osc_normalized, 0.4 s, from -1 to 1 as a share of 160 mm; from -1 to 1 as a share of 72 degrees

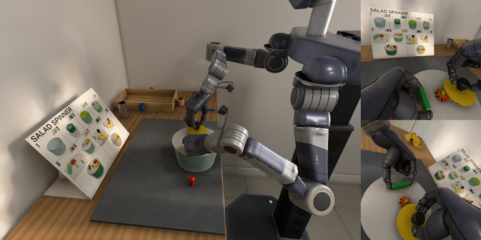R 436 80 167, -1 -1 -100, 77 64 -1, 29, tips 15 25 124, 24 68 125, 6 68 125, -10 42 57, -22 41 51. L 436 187 139, 1 -68 -73, -100 -1 0, 33, tips 15 -14 124, 15 -79 125, 6 -45 63, -10 -42 56, -22 -41 51. Base. Camera 408 833 637, 11 -85 -51, -99 -12 -2

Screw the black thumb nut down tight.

[-0.004, 0.002, 0.005, 0.001, 0.000, 0.486, 0.40, 0.000, 0.000, 0.000, 0.000, 0.007, -0.001, 0.000, 0.000, 0.000, 0.001, -0.005, 0.017, -0.005, -0.001, 0.007, 0.000, 0.000, 0.000, 0.000, 0.000, 0.000, 0.63, 0.000, 0.000, 0.000, 0.000, 0.000, 0.000, 0.000, 0.000, 0.000, 0.000, 0.000, 0.000, 0.000, 0.000, 0.000, 0.000, 0.000, 0.000]
